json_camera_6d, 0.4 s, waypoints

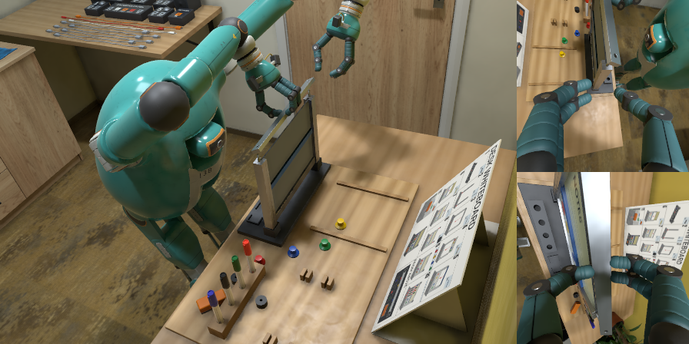R 71 -142 1180, 56 75 35, 68 -18 -71, 18, tips 0 -19 129, 12 16 130, -12 16 130. L 185 -276 1288, -36 91 23, -81 -42 41, 32, tips 0 25 145, 12 -24 146, -12 -24 146. Base. Camera 980, -14 -75 -65
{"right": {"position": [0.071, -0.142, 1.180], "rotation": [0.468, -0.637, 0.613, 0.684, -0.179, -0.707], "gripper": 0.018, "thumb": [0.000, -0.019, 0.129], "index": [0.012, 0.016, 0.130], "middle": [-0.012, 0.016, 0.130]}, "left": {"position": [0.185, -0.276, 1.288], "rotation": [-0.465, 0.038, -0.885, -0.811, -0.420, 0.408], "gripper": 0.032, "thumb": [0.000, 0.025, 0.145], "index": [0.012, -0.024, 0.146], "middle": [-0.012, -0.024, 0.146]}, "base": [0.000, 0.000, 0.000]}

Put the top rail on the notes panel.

{"right": {"position": [0.067, -0.133, 1.183], "rotation": [0.476, -0.633, 0.611, 0.685, -0.169, -0.708], "gripper": 0.004, "thumb": [0.000, -0.007, 0.123], "index": [0.012, 0.006, 0.126], "middle": [-0.012, 0.005, 0.124]}, "left": {"position": [0.185, -0.276, 1.288], "rotation": [-0.465, 0.038, -0.885, -0.811, -0.420, 0.408], "gripper": 0.032, "thumb": [0.000, 0.025, 0.145], "index": [0.012, -0.024, 0.146], "middle": [-0.012, -0.023, 0.146]}, "base": [0.000, 0.000, 0.000]}
